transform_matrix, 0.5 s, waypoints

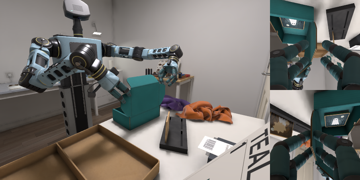R 610 -122 166, 22 63 -74, -95 33 0, 0, tips 19 -11 130, 19 3 129, -19 7 130, -19 -7 130. L 651 160 188, 6 -67 -74, 100 8 1, 22, tips 19 20 131, 19 -19 131, -19 -19 131, -19 19 131. Base. Camera 978 -493 331, -62 74 -25, 77 64 -1
right matrix: -0.241 -0.945 0.221 0.610 -0.705 0.327 0.630 -0.122 -0.667 -0.005 -0.745 0.166; gripper: 0.000; thumb: 0.019 -0.011 0.130; index: 0.019 0.003 0.129; middle: -0.019 0.007 0.130; ring: -0.019 -0.007 0.130
left matrix: -0.056 0.997 0.058 0.651 0.739 0.081 -0.669 0.160 -0.671 0.005 -0.741 0.188; gripper: 0.022; thumb: 0.019 0.020 0.131; index: 0.019 -0.019 0.131; middle: -0.019 -0.019 0.131; ring: -0.019 0.019 0.131
base: 0.000 0.000 0.000

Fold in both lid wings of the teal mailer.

right matrix: -0.240 -0.945 0.222 0.609 -0.704 0.327 0.630 -0.122 -0.668 -0.005 -0.744 0.166; thumb: 0.019 -0.003 0.126; index: 0.019 -0.008 0.123; middle: -0.019 -0.008 0.123; ring: -0.019 0.006 0.124
left matrix: -0.062 0.996 0.056 0.648 0.743 0.084 -0.664 0.142 -0.666 0.001 -0.746 0.166; gripper: 0.014; thumb: 0.019 0.015 0.130; index: 0.019 -0.013 0.129; middle: -0.019 -0.014 0.129; ring: -0.019 0.013 0.129
